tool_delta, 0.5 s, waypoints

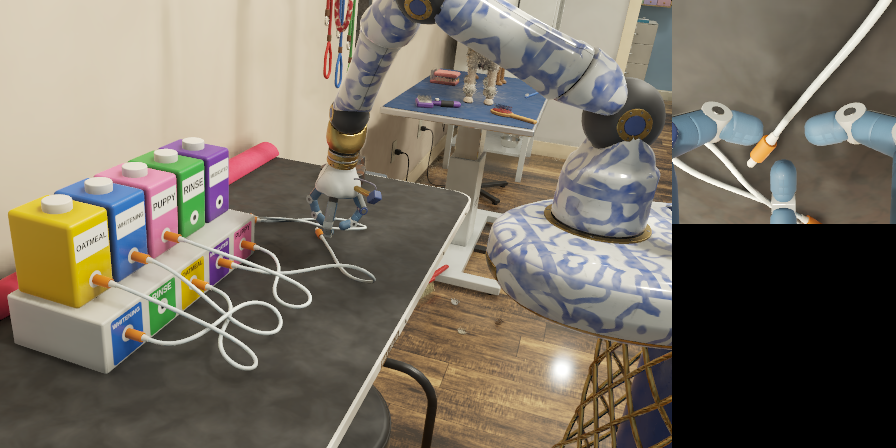R 26 541 1202, -7 99 10, -94 -3 -33, 31, tips 0 -24 132, 20 12 132, -20 11 132. Base. Camera 582, 3 40 92, 100 -7 0

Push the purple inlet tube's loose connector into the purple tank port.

R480511546501500506501t500500500i500500500m500500500 B500500500
